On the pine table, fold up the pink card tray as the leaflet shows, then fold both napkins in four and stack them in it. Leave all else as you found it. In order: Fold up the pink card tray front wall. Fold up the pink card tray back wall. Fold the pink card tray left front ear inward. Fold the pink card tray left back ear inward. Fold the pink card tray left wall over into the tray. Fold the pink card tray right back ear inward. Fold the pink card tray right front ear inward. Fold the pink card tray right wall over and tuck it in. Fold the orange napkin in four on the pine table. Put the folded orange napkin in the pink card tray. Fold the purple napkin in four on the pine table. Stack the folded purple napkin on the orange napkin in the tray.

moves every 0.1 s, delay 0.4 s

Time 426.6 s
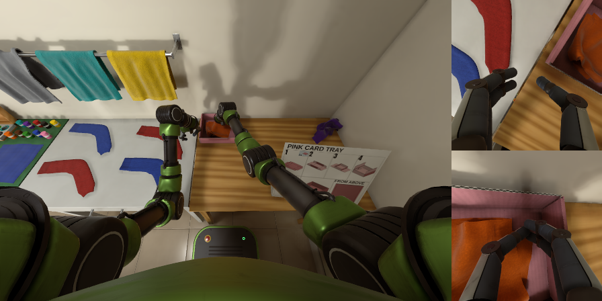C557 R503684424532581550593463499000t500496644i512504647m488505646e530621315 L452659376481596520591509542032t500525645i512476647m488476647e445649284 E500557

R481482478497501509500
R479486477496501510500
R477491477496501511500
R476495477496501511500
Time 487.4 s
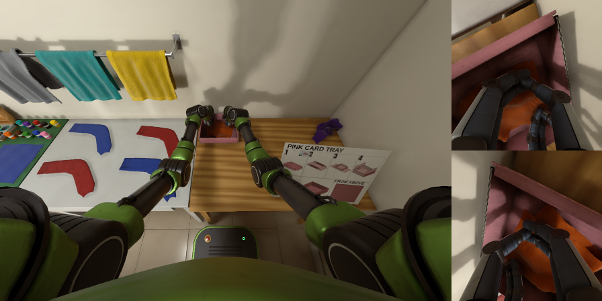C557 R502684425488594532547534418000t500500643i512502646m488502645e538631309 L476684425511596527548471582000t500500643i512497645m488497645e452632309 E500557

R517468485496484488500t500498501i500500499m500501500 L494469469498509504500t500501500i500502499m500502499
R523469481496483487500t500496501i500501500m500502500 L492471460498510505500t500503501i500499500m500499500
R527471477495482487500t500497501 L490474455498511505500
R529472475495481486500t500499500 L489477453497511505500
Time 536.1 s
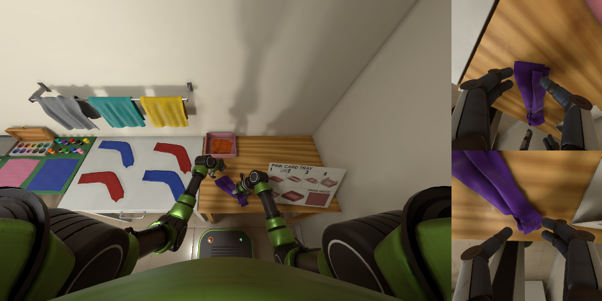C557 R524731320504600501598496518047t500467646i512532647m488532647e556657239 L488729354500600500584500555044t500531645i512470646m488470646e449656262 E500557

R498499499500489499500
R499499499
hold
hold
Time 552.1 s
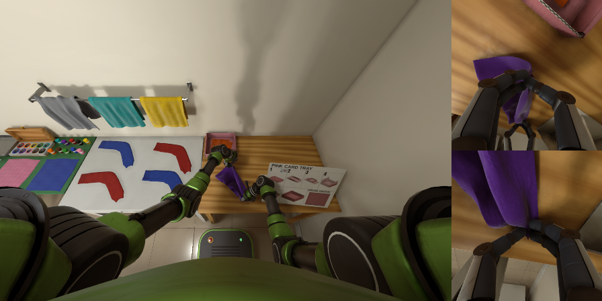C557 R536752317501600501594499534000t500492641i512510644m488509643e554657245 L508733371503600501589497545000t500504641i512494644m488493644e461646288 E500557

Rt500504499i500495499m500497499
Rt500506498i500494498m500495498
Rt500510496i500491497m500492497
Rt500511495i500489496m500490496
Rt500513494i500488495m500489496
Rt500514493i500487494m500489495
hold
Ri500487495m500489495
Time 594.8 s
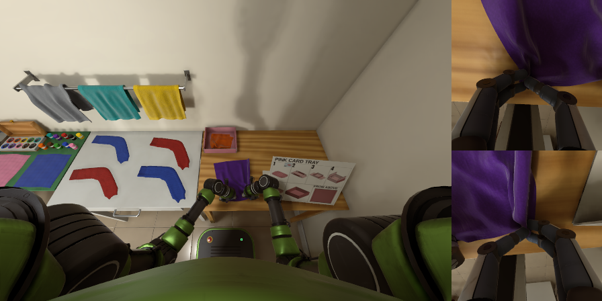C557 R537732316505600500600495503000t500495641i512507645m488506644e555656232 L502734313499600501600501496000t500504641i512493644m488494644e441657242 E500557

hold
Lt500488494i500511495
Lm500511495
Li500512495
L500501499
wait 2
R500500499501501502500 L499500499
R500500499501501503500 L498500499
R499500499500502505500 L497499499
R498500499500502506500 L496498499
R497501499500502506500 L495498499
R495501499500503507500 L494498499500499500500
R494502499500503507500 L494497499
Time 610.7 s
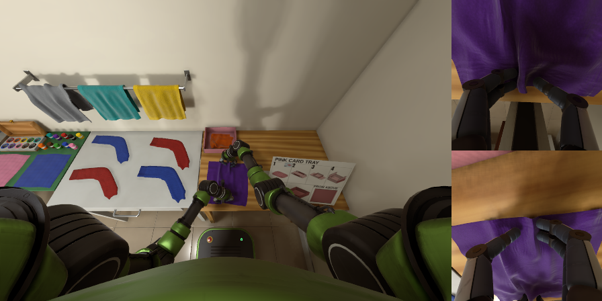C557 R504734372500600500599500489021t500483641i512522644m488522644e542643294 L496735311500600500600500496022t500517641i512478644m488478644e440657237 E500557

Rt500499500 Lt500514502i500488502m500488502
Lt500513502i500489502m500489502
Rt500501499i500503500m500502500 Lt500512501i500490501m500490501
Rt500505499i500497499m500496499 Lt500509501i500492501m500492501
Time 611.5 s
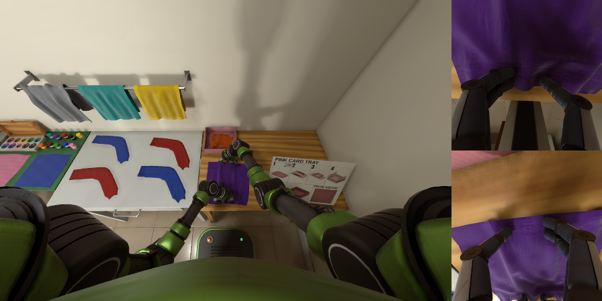C557 R504734373500600500599500489050t500468645i512534647m488536647e542643294 L496734311500600501600500496046t500532645i512470646m488470646e440657238 E500557

Rt500491502i500504501m500503501 Lt500477493i500518496m500518496
Ri500510503m500509503 Lt500482495i500515497m500516497
Ri500514504m500511504 Lt500493499i500508499m500508499
Rt500492502i500511503m500509503 Lt500501502i500502501m500502501
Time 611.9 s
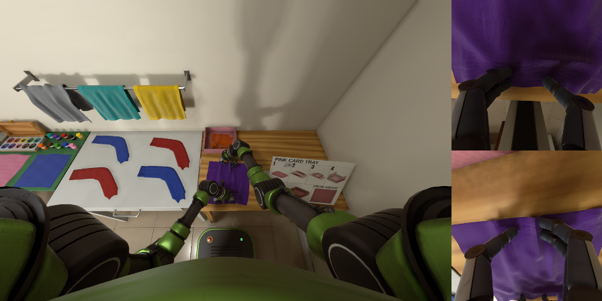C557 R504734372500600500599500489030t500479643i512525645m488526645e542643294 L496734311500600501600500496049t500534646i512468647m488468646e440657238 E500557

Ri500509502m500507502 Lt500504504i500499502m500499502
R500499499m500507501 Lt500504503
Rt500500501i500506501 Li500500501
Rt500501500 Lt500500501i500501501m500500501
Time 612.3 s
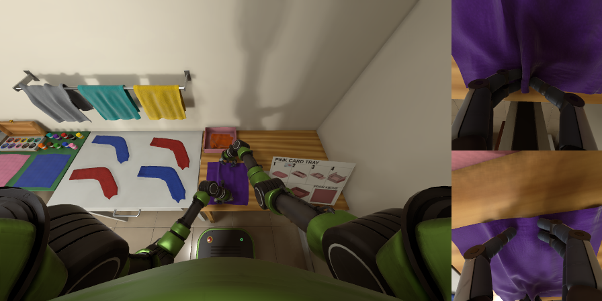C557 R504734372500600500599500489038t500472645i512527646m488527646e542643294 L496735311500600500600500496011t500513640i512485643m488485643e440657237 E500557

Rt500501500i500503501
R501500499i500501501m500501500 Li500501500m500501500
Rt500499500i500501500 Lt500499500i500502500m500502500
R501502499500498498500m500498499 Lt500495498i500505499m500505499
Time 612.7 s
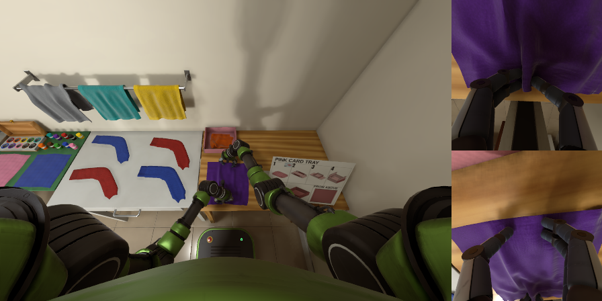C557 R504734372500600500599500489046t500469646i512533647m488532647e542643294 L496734311500600500600500496014t500516643i512485645m488484645e440657237 E500557

R501504499500496496500i500501500m500497499 Lt500492497i500507498m500507498
R501504499500496496500i500501500 L500501500t500486494i500511496m500511496
Rt500499500i500499500 L500501500t500487494i500511496m500511496
R501503498 Lt500490496m500510497
Ri500498499 Lt500496499i500505499m500505499
Rt500501500i500497499m500499500 Lt500497500i500504499m500504499
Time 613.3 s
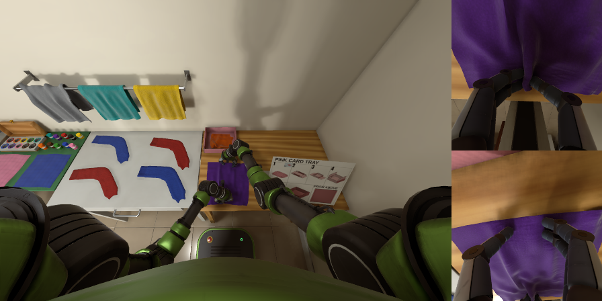C557 R504734373502600500600498491046t500469646i512533647m488532647e541642295 L496735311500600501600500496006t500511642i512489645m488488644e440657238 E500557

Rt500504499i500496499m500497499 Lt500494498i500507498m500506498
Rt500512497i500490498m500491498 Lt500494498
Rt500520495i500485497m500485497 Lt500495499i500506498m500506498
Rt500518495 Lt500496500i500505499m500505499
Rt500510498 Lt500497500i500504499m500504499
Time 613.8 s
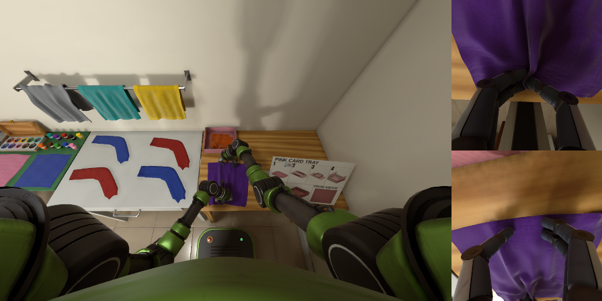C557 R504734373503600500600497492044t500469645i512531646m488531646e541642295 L496735311500600501600500496000t500506641i512493644m488492644e440657238 E500557

Rt500502501i500496500m500496500 Lt500499500i500503499m500503499
Rt500497503i500499501m500499501 Lt500499500i500503499m500503499
Rt500496503i500501502m500502502 Lt500496499i500505498m500505498
Rt500492503i500505502m500505502 Li500506498m500506498
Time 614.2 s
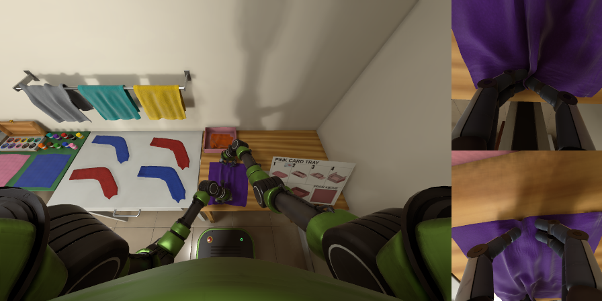C557 R504735372504600500600496492014t500487640i512518644m488518644e541642295 L496734311500600500600500496000t500506642i512493645m488492645e440657237 E500557

Rt500488503i500508502m500508502
Rt500487503i500509502m500508502
Rt500488503i500508501m500506501
Rt500489502 Lt500497499i500505498m500505498
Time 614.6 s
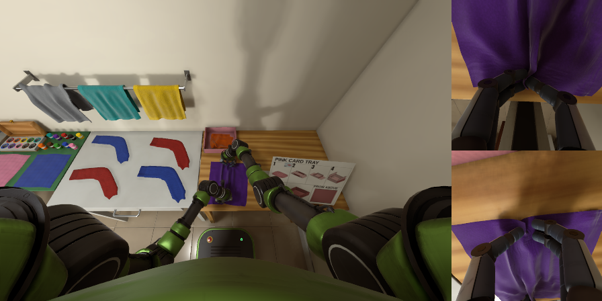C557 R504734372504600500600496492013t500486642i512517645m488517645e541642295 L496734311500600501600500496000t500506642i512493645m488492645e440657238 E500557

Rt500490502 L500501499499500500500m500504499
Rt500494502i500499500m500498500
Rt500501500i500497499m500497499 Lt500492496i500509496m500509496
Rt500499501i500499500m500499500 Lt500487493i500513494m500513494
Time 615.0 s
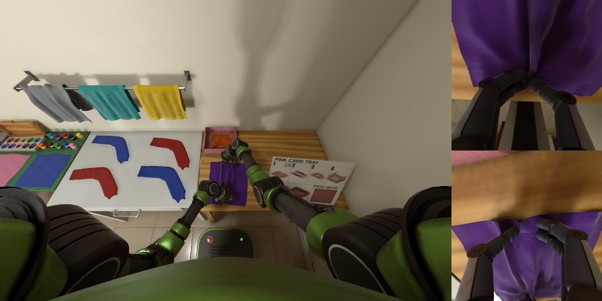C557 R504734373503600500600497492030t500478644i512525647m488524647e541642295 L496734311500600501600500496000t500506642i512493645m488492645e440657238 E500557

Rt500502500i500497499m500497499
Rt500509498i500493498m500492498
Rt500499501i500501500m500500501 L500501499
Rt500504500i500497500m500496500
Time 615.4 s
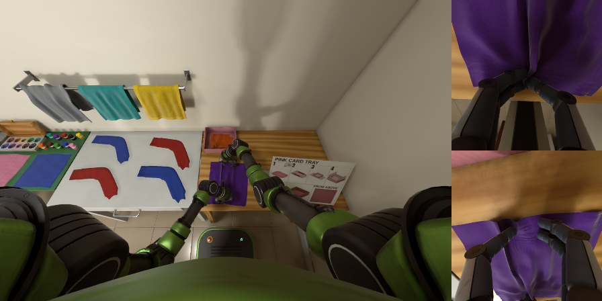C557 R504734373503600500600497492032t500475645i512525646m488523646e541642295 L496734311500600500600500496000t500506642i512493645m488493645e440657238 E500557

Rt500497502i500501501m500502501
Rt500500501i500499500m500498499
Rt500507498i500494499m500493498
Rt500512496i500490498m500489497
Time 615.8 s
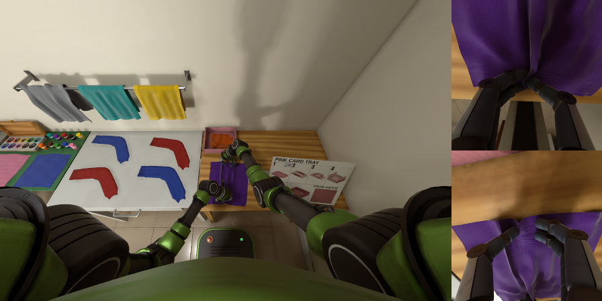C557 R504734373503600500600497492024t500480644i512522645m488520646e541642295 L496734311500600500600500496000t500506642i512493645m488493645e440657238 E500557

Rt500510497i500492498m500491498
Rt500505499i500495499m500495499
Rt500499502i500499501m500499501
Rm500501501
Rt500496502i500501501m500503501
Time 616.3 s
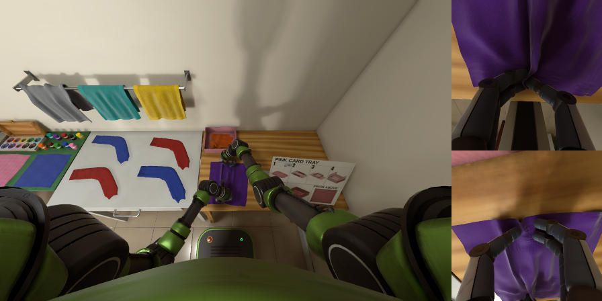C557 R504734372504600500600496492010t500487642i512516645m488513644e541642295 L496734311500600500600500496000t500506642i512493645m488493645e440657238 E500557

Rt500494503i500503502m500506502
Rt500495503i500502502m500505502
Rt500494503
Rm500503501
Rt500497502m500501501
Rt500504499i500496499m500495499
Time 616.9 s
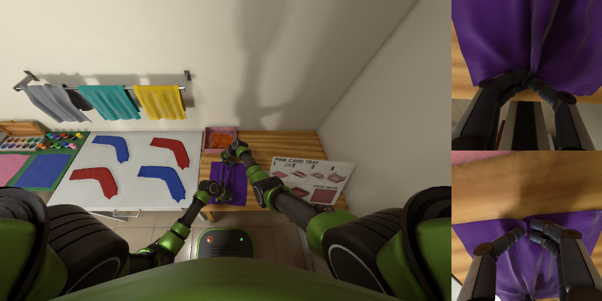C557 R504734373504600500600496492009t500488643i512515645m488513645e541642295 L496734311500600500600500496000t500506642i512493645m488493645e440657238 E500557

Rt500510496i500491497m500490497
Rt500513494i500489496m500488496
Rt500509496m500492497
Rt500504499i500497499m500497499
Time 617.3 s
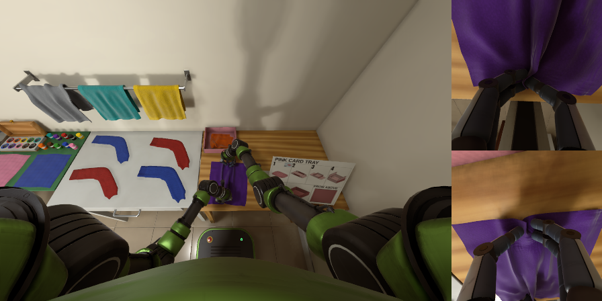C557 R504734373504600500600496492010t500487644i512515646m488514646e541642295 L496734311500600500600500496000t500505642i512493645m488493645e440657238 E500557

Rt500504499i500496499m500496499
Rt500507497i500494498m500494498
Rt500510495i500491497m500491496
Rt500512494i500490496m500489496
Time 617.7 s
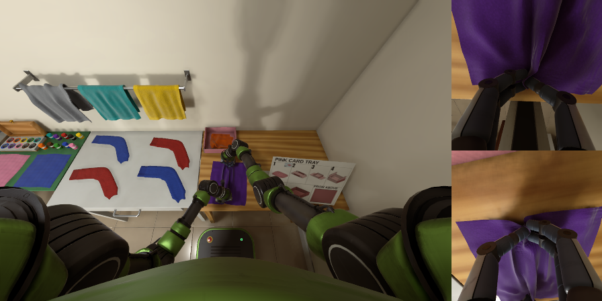C557 R504734372504600500600496492000t500495642i512508644m488507644e541642295 L496734311500600500600500496000t500506642i512493645m488493645e440657238 E500557

Ri500490496
Rt500512494i500490496
Ri500489496m500489495
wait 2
R500497499t500513493 L500497499500501501500
R500493499500501500500 L500493499
R500488499 L500489500500502501500
R500485499500502501500 L500485500501503501500
R500483499500502501500 L499484500501503502500
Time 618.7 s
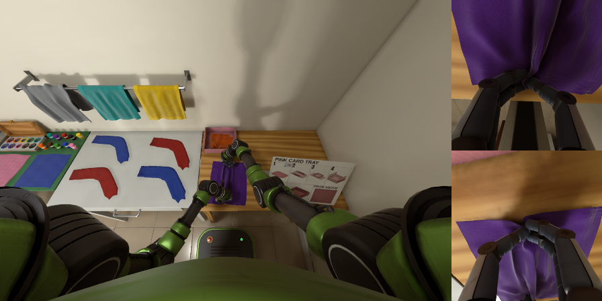C557 R504734372504600500600496492000t500495642i512507644m488506644e541642295 L496734311500600500600500496000t500506642i512493645m488493645e440657238 E500557

R501482500500503501500 L499483500500504502500
R501482500 L499482501500504502500
R500481501500503501500 L498481502500504502500
R500480501 L498480502500504502500
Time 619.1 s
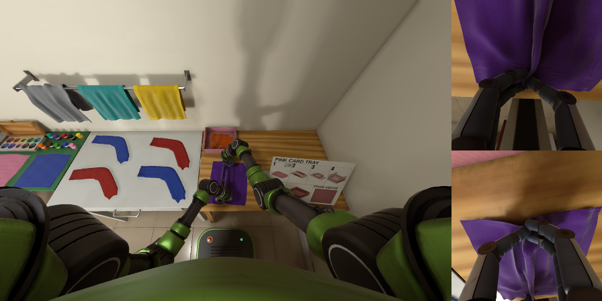C557 R504731372503600500600497491000t500495642i512506644m488506644e542644292 L496731311499600500600501494000t500505642i512494645m488494645e440657237 E500557

R500480501500503501500 L498480502500504502500
R500479501500503501500 L497480502501504503500
R500479501500504501500 L496479502501504503500
R499478502501505501500 L494479503502504503500
